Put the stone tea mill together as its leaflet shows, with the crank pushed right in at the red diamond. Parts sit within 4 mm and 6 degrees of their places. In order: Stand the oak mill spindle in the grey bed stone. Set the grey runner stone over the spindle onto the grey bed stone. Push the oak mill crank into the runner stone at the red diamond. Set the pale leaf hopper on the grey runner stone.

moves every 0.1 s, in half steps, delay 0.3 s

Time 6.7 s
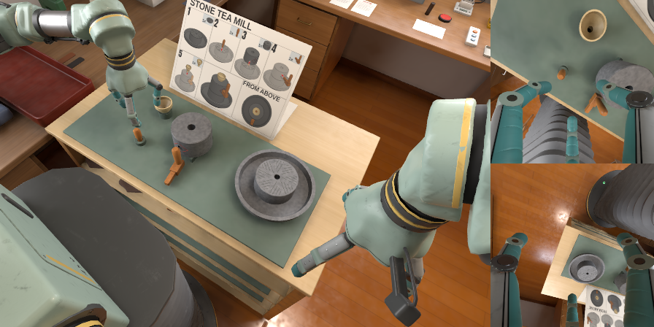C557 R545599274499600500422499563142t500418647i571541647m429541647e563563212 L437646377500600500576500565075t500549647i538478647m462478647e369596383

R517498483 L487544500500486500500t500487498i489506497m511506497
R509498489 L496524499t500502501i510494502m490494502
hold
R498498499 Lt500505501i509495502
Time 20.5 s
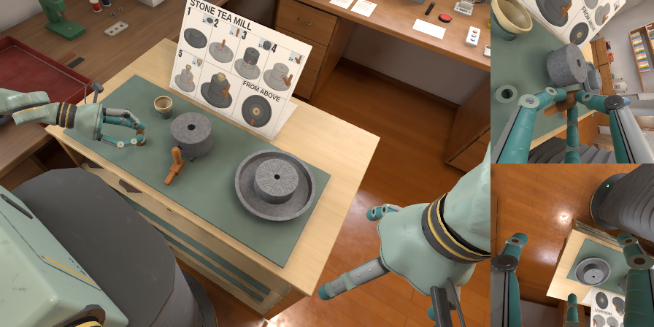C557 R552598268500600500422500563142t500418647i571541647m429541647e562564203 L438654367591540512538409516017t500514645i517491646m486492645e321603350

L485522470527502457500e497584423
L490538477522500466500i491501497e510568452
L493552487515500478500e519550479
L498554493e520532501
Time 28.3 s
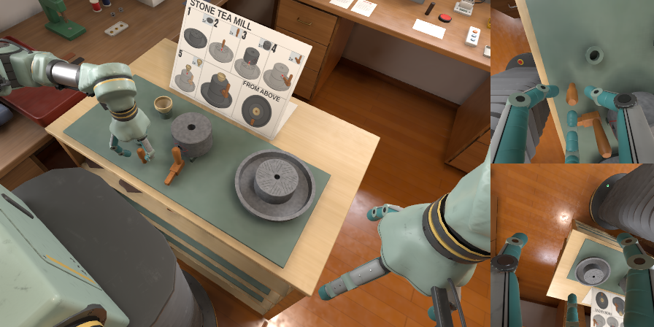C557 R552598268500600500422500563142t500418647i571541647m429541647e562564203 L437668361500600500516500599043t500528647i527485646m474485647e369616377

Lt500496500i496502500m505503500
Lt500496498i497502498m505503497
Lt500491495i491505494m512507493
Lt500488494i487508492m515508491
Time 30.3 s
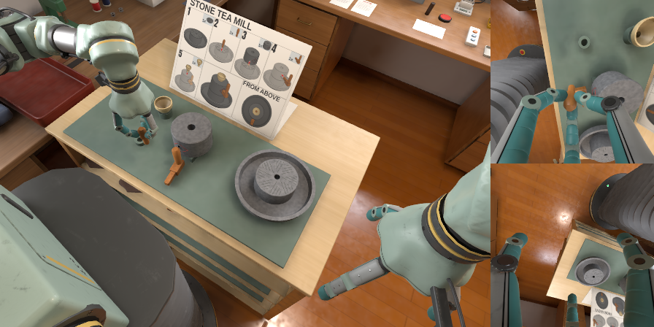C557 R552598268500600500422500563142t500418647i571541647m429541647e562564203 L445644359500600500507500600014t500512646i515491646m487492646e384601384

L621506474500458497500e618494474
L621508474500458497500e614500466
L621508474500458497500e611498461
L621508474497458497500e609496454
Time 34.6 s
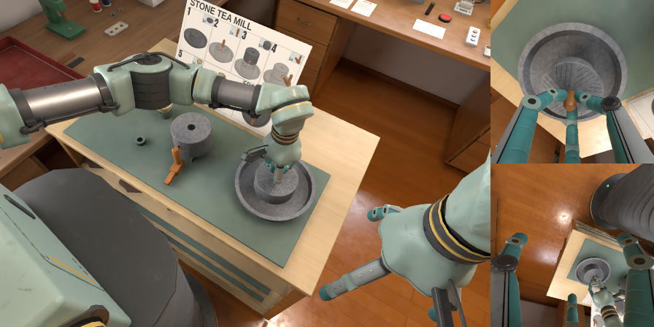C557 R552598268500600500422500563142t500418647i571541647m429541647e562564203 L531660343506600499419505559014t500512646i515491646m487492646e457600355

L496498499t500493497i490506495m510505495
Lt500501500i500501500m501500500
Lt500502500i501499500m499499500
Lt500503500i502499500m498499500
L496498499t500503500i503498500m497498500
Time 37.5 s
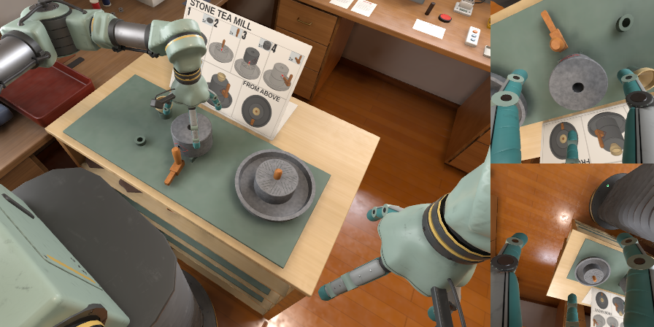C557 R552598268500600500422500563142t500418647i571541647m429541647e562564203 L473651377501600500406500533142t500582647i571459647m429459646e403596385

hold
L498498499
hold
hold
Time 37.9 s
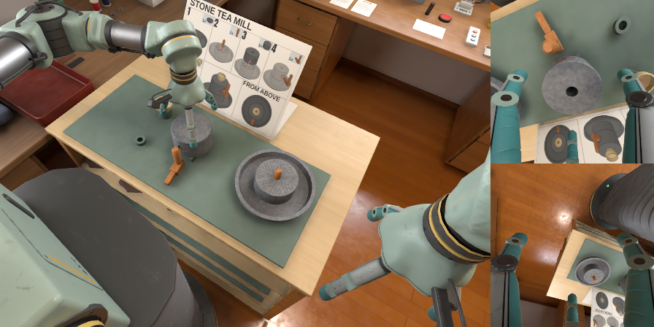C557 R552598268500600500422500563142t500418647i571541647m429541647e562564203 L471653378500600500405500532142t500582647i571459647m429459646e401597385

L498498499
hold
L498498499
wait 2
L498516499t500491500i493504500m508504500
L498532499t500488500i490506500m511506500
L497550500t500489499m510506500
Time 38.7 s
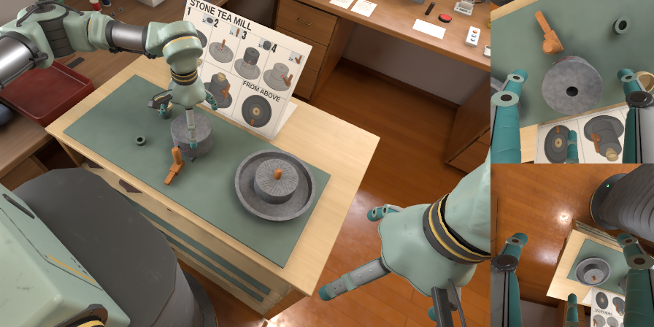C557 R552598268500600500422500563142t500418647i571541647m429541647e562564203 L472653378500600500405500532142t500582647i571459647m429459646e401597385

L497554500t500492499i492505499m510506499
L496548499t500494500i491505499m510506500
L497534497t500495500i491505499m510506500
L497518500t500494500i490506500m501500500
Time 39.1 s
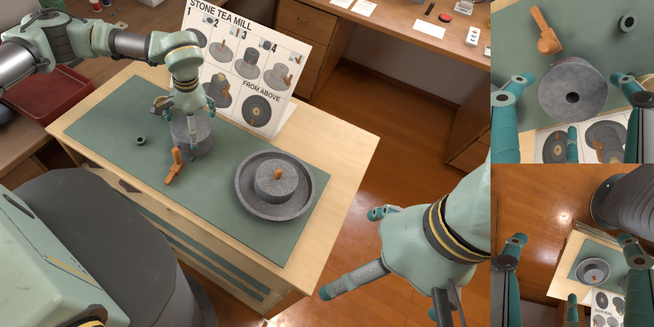C557 R552598268500600500422500563142t500418647i571541647m429541647e562564203 L472658378500600500405500532126t500571647i562464647m439465647e401600384

Lt500493500i501499500
Lt500497501i490506501m511506501
Lt500483502i471516499m530517498
Lt500470499i454526490m546527490
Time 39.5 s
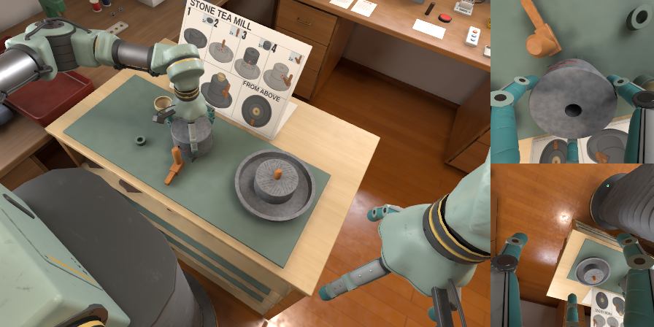C557 R552598268500600500422500563142t500418647i571541647m429541647e562564203 L472666378500600500405500532112t500565646i555469646m445469646e401604383

Lt500465497i451527487m549528487
hold
L496498499i451526487m548526487
L496480499
L498458499500502500500
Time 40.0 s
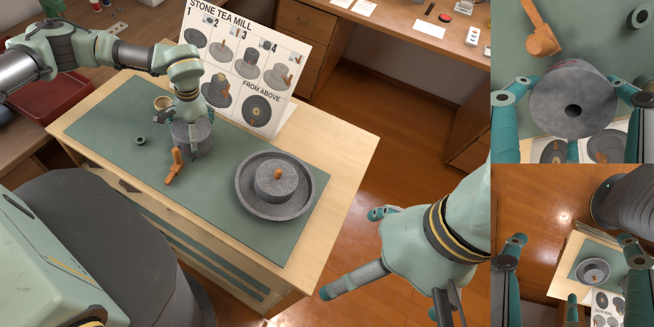C557 R552598268500600500422500563142t500418647i571541647m429541647e562564203 L472666378500600501405500532108t500563647i554470646m447470647e401604383

L512434492500510500500
L529416483501520498500
L542410470501530498500
L549428465500536500500
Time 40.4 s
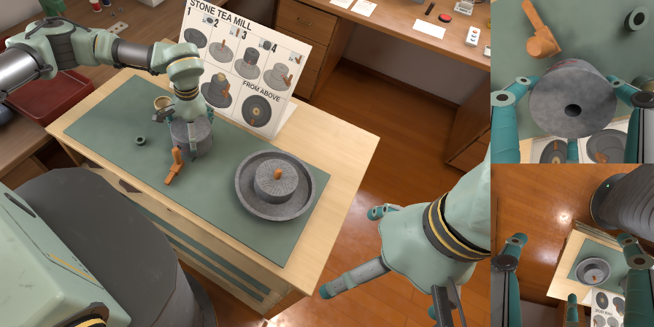C557 R552599269500600500422500563142t500418647i571541647m429541647e562564203 L471664378499600500406499533108t500563647i554470647m447470647e401604383

L554448464500540500500
L554464464498542499500
L554468464500542497500
L552466465501542498500
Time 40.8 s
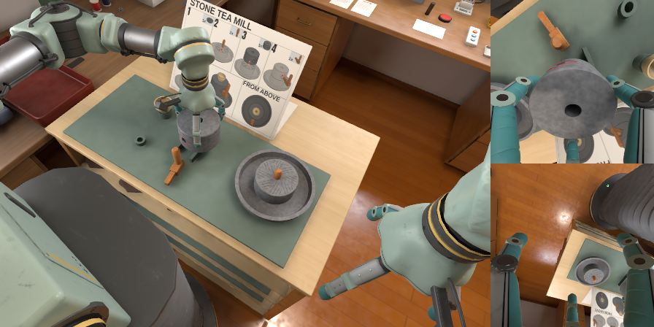C557 R552598268500600500422500563142t500418647i571541647m429541647e561564202 L479652373499600500414499551108t500563647i554470647m447470647e408596384

L552464465501542498500
L553464463500542500500
L553466463500540500500
L554466464501540498500
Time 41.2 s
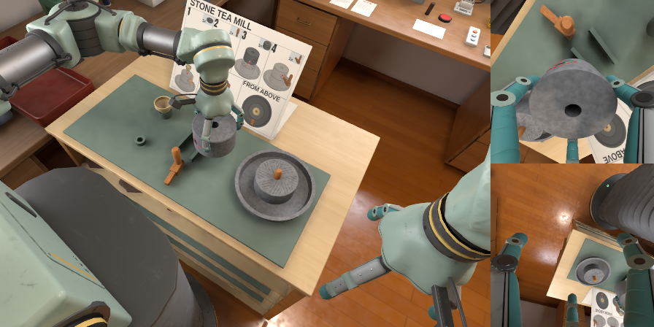C557 R552599268500600500422500563142t500418647i571541647m429541647e562564203 L489650368500600500428500570108t500563647i554470647m447470647e419592382

L552466465501542498500
L552466465501542498500
L550466463500542500500
L552466465501540498500
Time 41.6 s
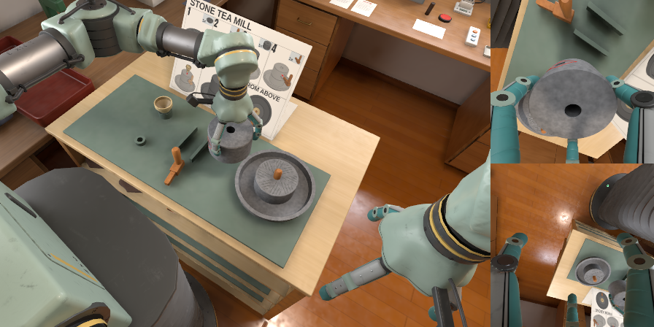C557 R552599268500600500422500563142t500418647i571541647m429541647e561564202 L501646360500600500453500588108t500563647i554470647m447470647e431588377

L552466465500540497500
L552466465500542497500
L552464465500542500500
L549466465500542500500
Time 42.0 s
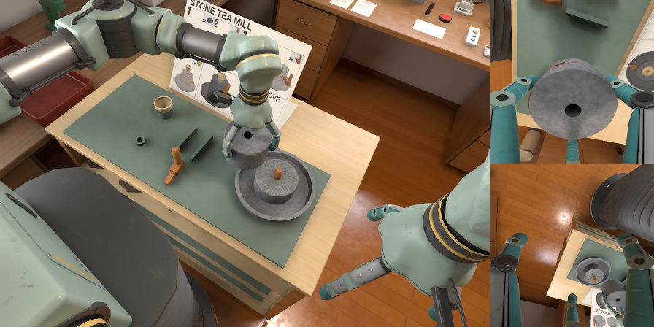C557 R552599268500600500422500563142t500418647i571541647m429541647e562564203 L511643354500600500478500598108t500563647i554470647m447470647e441583372

L549468465501540498500
L546474468501538498500
L542484470501534498500
L533494475501528498500
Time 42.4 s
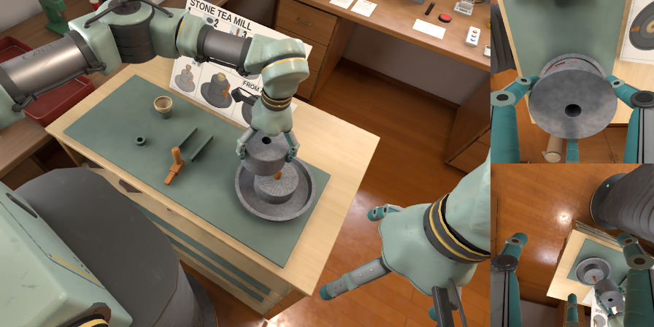C557 R552599268500600500422500563142t500418647i571541647m429541647e562564203 L522639348500600500506500600108t500563647i554470647m447470647e451579364

L519506482500520500500
L509512489
L501504496501504498500
L497494497
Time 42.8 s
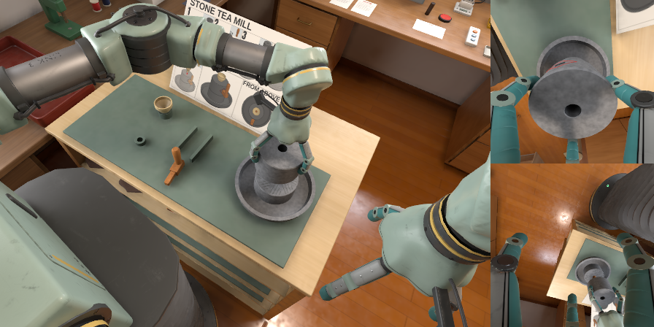C557 R552599268500600500422500563142t500418647i571541647m429541647e562564203 L530639343500600500525500597108t500563647i554470647m447470647e460577356

hold
hold
hold
hold
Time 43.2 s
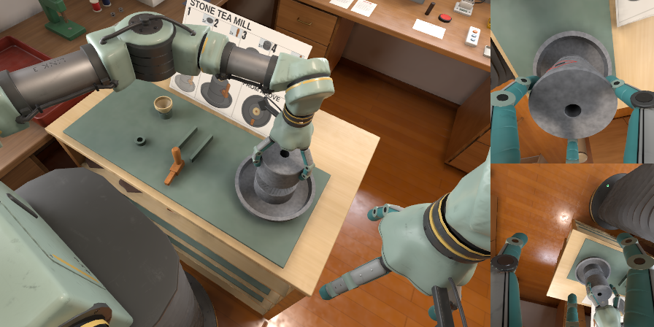C557 R552599268500600500422500563142t500418647i571541647m429541647e562564203 L532643342500600500530500595108t500563647i554470647m447470647e461580354

hold
L494482498
L491480498
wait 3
L496486499
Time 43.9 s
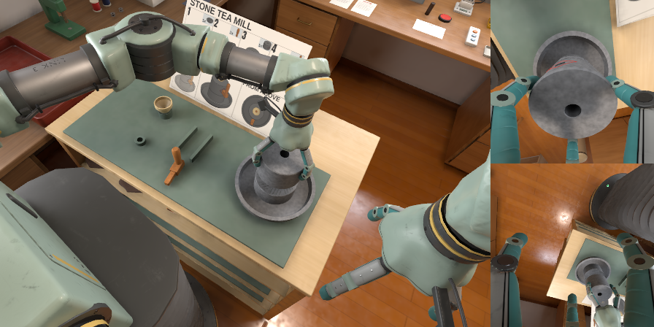C557 R552599268500600500422500563142t500418647i571541647m429541647e562564203 L531643342500600500530500595108t500563647i554470647m447470647e461579354

L496490499
L496494499
L496496499
L496496499
L495498496
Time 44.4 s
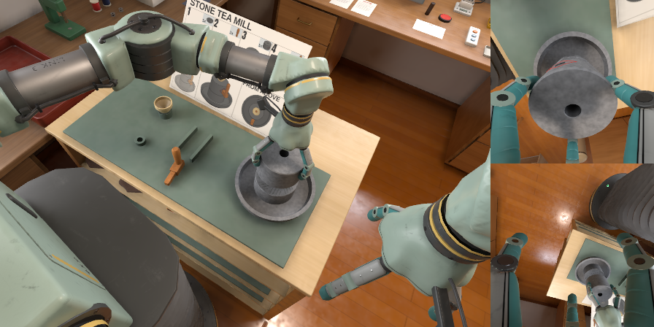C557 R552599268500600500422500563142t500418647i571541647m429541647e562564203 L531642342500600500530500595108t500563647i554470647m447470647e461580354

L494498498
L494498498
L496496499
L496496499
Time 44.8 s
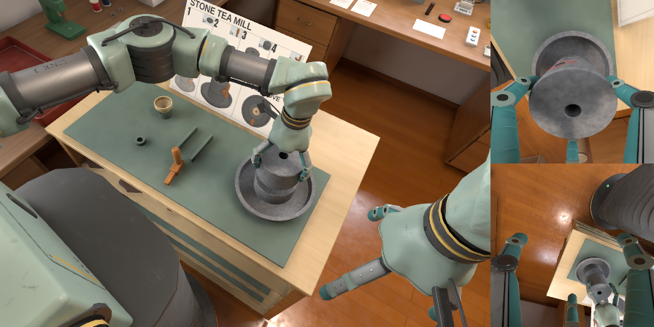C557 R552599268500600500422500563142t500418647i571541647m429541647e562564203 L531645342500600500530500595108t500563647i554470647m447470647e461581354

L494496498
L494498498
L494498498
L496496499
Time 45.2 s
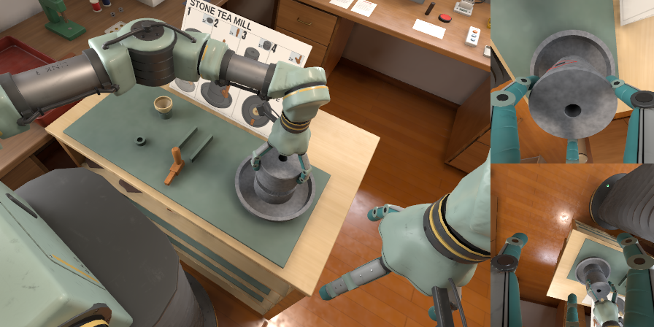C557 R552599268500600500422500563142t500418647i571541647m429541647e562564203 L531648342500600500530500595108t500563647i554470647m447470647e461583354

L496496499
L496496499
L494498498
L494498498
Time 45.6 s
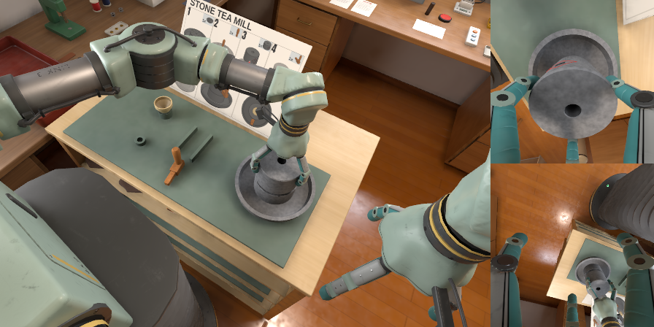C557 R552599268500600500422500563142t500418647i571541647m429541647e562564203 L531650342500600500530500595108t500563647i554470647m447470647e461584354

L496496499
L496492499
hold
hold
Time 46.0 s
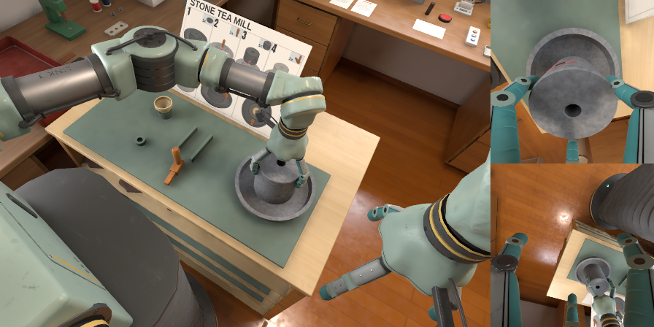C557 R552599268500600500422500563142t500418647i571541647m429541647e562564203 L531653342500600500530500595108t500563647i554470647m447470647e461586354

L497500497t500475500i462521494m537521494
L497496497500500500500t500491500i487507500m513507500
Lt500501500i501500500m499500500
Lt500502500i502499500m498499500
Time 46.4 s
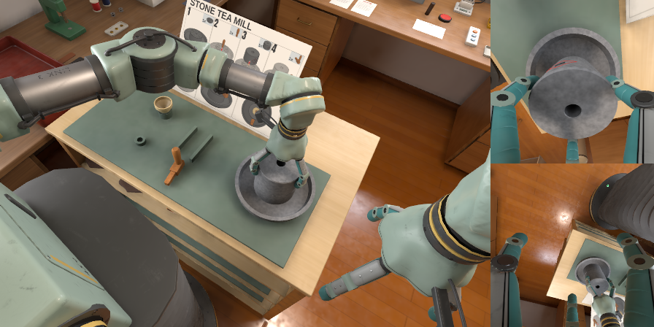C557 R552599268500600500422500563142t500418647i571541647m429541647e562564203 L531653342500600500530500595108t500563647i554470646m447470647e461586354

Lt500503500i502498500m497499500
L496496499t500503500i502498500m497498500
Lt500511499i509494500m490494500
Lt500515500i515491500m485491500
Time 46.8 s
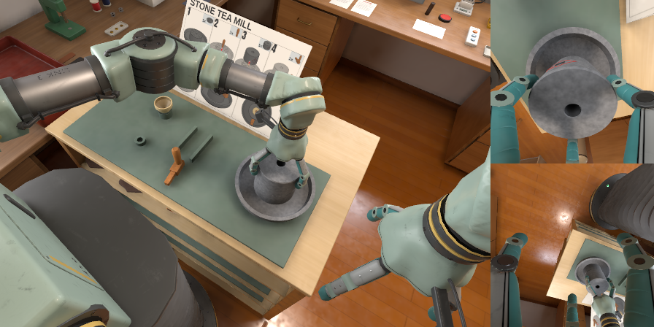C557 R552598268500600500422500563142t500418647i571541647m429541647e562564203 L531653342500600500530500595113t500566647i557469646m445469647e461586353

Li512492500
Li506496500
hold
Lm500499500
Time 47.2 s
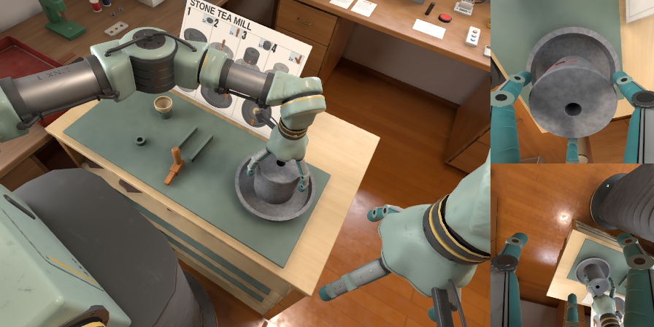C557 R552598268500600500422500563142t500418647i571541647m429541647e562564203 L531652342500600500530500595134t500576647i565463647m436464647e461586353

L496498502
hold
hold
L496498499
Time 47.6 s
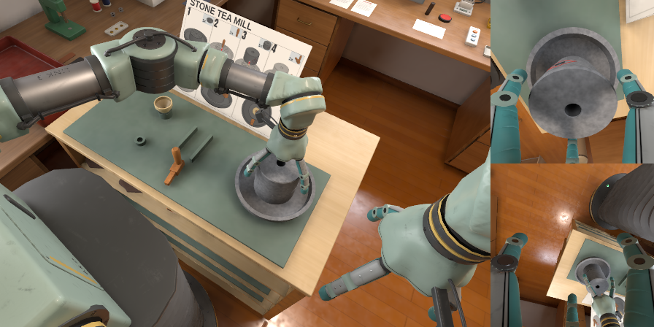C557 R552598268500600500422500563142t500418647i571541647m429541647e562564203 L531653342500600500530500595142t500582647i571459647m429459647e461586353

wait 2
L496476499t500492500i493504500m508504500e507498495
L496454499t500488500i489506500m511506500e504480498
L490426500m510506500e499462504
L479416504500498500500t500492499i491505499m509506499e490450515
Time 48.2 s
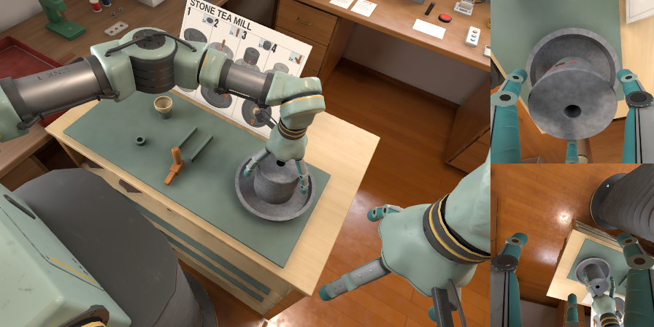C557 R552598268500600500422500563142t500418647i571541647m429541647e562564203 L531653342500600500530500595142t500582647i571459647m429459647e461586353

L446424513500494500500t500494500i491505500m509506500
L411452521500488500500t500495500i490506500m510506500
L382484528499484502500t500494500i490506500m511506500
L371506532499484502500t500493500i490506500m510506500
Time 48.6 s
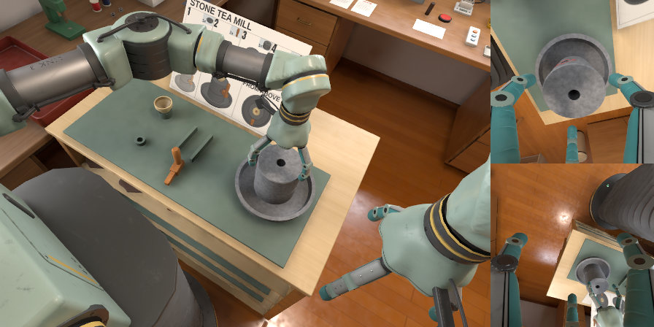C557 R552598268500600500422500563142t500418647i571541647m429541647e562563203 L530642342500600500530500596122t500569647i560465647m441466647e460580355

L366526533499482502500t500492500i490506500m510506500
L364532532499482502500t500492500i490506500m510505500
L362536531499482502500t500492500i496502500m504502500
L364534532499482502500t500491500i496503500m504502500
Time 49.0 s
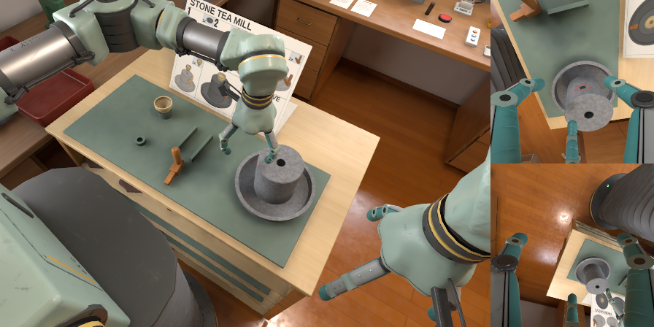C557 R552598268500600500422500563142t500418647i571541647m429541647e562563203 L511637347500600500521500598098t500562647i548472647m453473647e444578370

L370536531499482502500t500491500i497502500
L379534529499484502500t500495500i499500500m501500500
L399534524500486500500t500492499i488507498m513507498
L419532517500490500500t500497500i499500500m501501500
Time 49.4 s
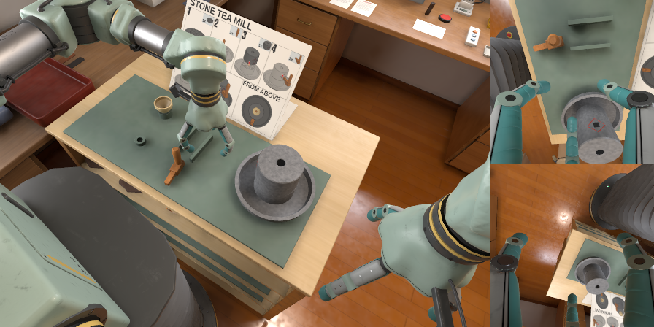C557 R552598268500600500422500563142t500418647i571541647m429541647e562563203 L483644353500600500508500600078t500550647i540477647m461477647e422584382

L444528512502494501500t500491499i489506498m510506498
L465524508500496503500t500500501i504498501m495497501
L483514505t500501500
hold
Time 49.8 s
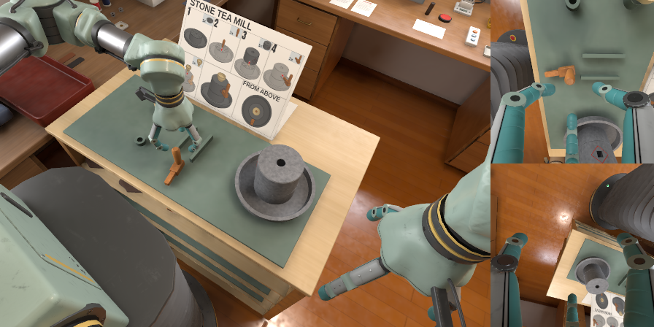C557 R552598268500600500422500563142t500418647i571541647m429541647e562563203 L467650357501600500500500600063t500543646i533481646m468481646e402589386

hold
L498498499
Li501499500
hold
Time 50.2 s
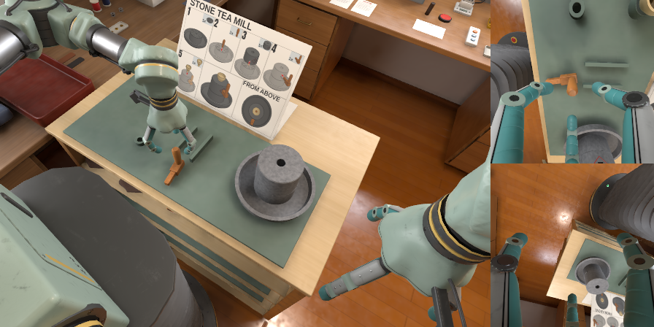C557 R552598268500600500422500563142t500418647i571541647m429541647e562563203 L463654358500600500498500600069t500543647i536479647m463478647e398590386

hold
L498498499
hold
L498498499
L498498499
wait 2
L498514499t500492500i493504500m507505500
L497532500t500488500i489506500m511506500
L497550500t500488500i489506500m511506500
L497554500t500488500i489507500m511506500
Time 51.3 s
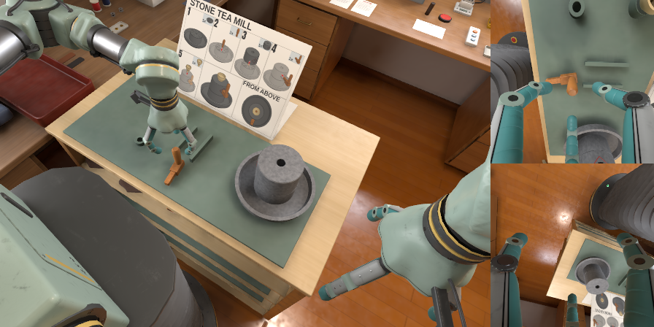C557 R552598268500600500422500563142t500418647i571541647m429541647e562563203 L463654358500600500499500600070t500543647i537479647m463478647e399590386

L498548499t500488500i489507500m511507500
L496534499t500488500i489507500m511507500
L498516499t500488500i488507500m512507500
Lt500496499i495503498m505503498
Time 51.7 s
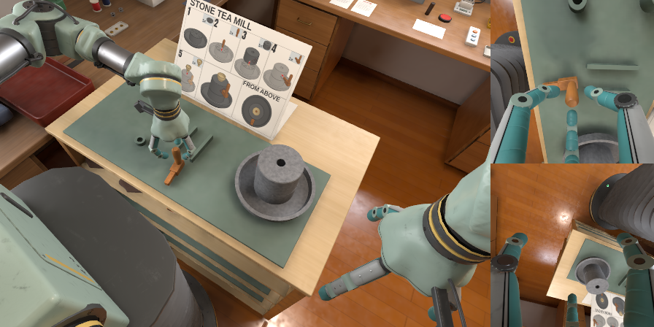C557 R552598268500600500422500563142t500418647i571541647m429541647e562563203 L463663358499600500499500600041t500528647i525486647m476485647e399595385

Lt500486494i482510490m518510490
L497498500t500476485i470517477m530517477
Lt500469480i464521468m536521468
hold
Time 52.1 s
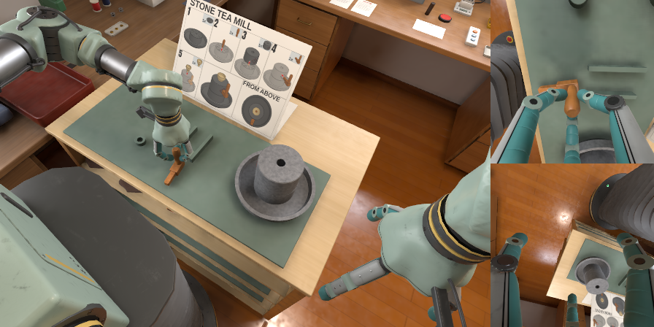C557 R552598268500600500422500563142t500418647i571541647m429541647e562563203 L463666358499600500499500600019t500518647i515492647m485491647e399598385

Lt500471481i465520469m535520469
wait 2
L498476499
L503456500500494500500
L517444501501476498500
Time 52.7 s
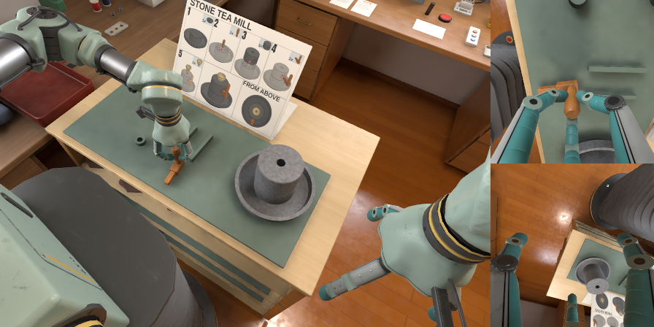C557 R552598268500600500422500563142t500418647i571541647m429541647e562563203 L463667358500600500499500600014t500515645i513492646m487492646e399599385

L532448502500454500500
L543458504500440500500
L549468506500434500500
L550472505500434500500
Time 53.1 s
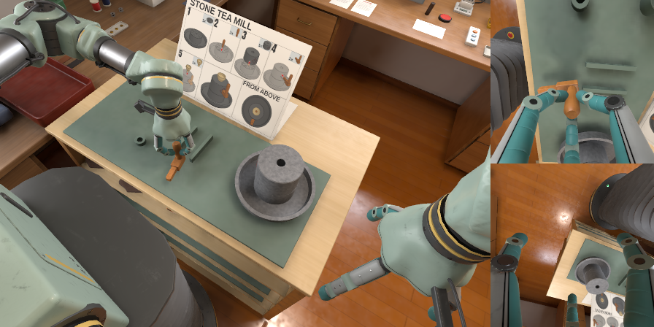C557 R552598268500600500422500563142t500418647i571541647m429541647e562563203 L465659358500600500489500599014t500515645i513492646m487492646e400595385

L550474505500434500500
L547472505500434500500i465521469m534521469
L549472506500434500500
L549472506501434498500
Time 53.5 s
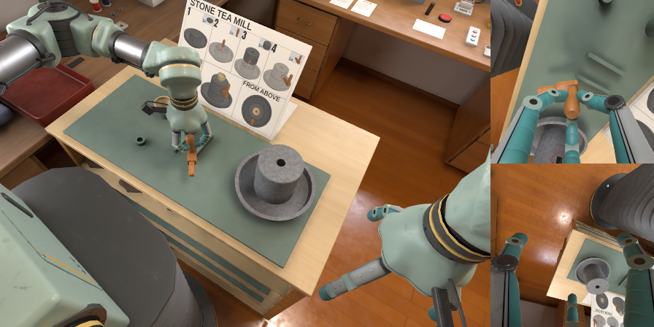C557 R552598268500600500422500563142t500418647i571541647m429541647e562563203 L474653360499600500450500586014t500515645i513492646m487492646e407595384

L550474505501434498500
L549474503500436500500
L550476502500438500500
L554476497500444500500
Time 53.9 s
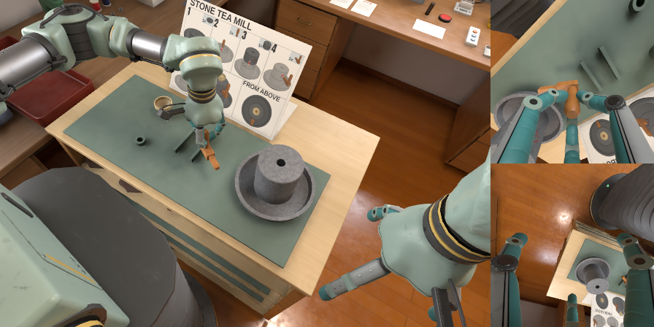C557 R552598268500600500422500563142t500418647i571541647m429541647e562563203 L483649361499600500421500562014t500515645i513492646m487492646e416595382

L553480491501454498500
L546484488501468498500
L534492486501482498500
L519494489
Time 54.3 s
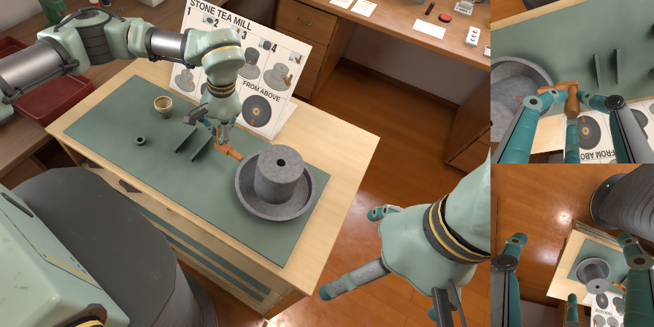C557 R552598268500600500422500563142t500418647i571541647m429541647e562563203 L494645361499600499402499522014t500515645i513492646m487492646e426595379

hold
hold
hold
L497498500
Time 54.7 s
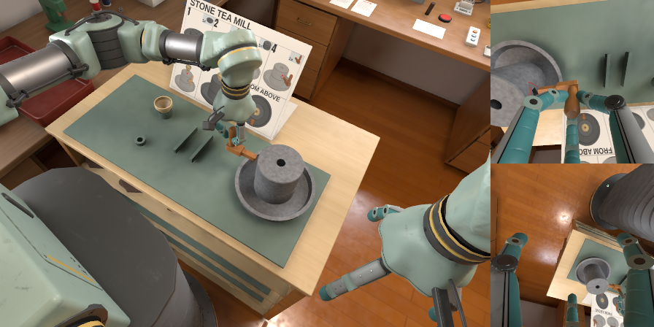C557 R552598268500600500422500563142t500418647i571541647m429541647e562563203 L501644359499600500401499510014t500515645i513492646m487492646e433594375

hold
L501498498499500502500
L504498495
L508498493
L508498493
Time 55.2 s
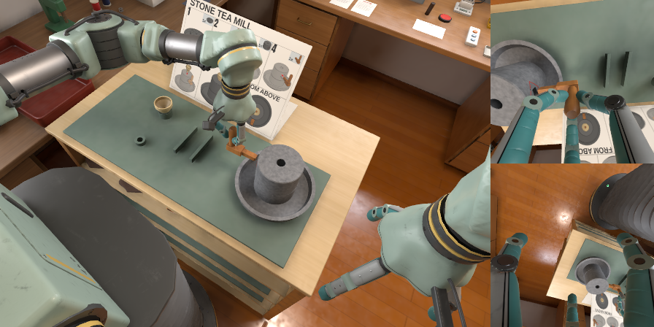C557 R552598268500600500422500563142t500418647i571541647m429541647e562563203 L501643359500600500401500510014t500515645i513492646m487492646e433594375

L508498493
L508496493
L508496493
L509498492i466521470m534521470
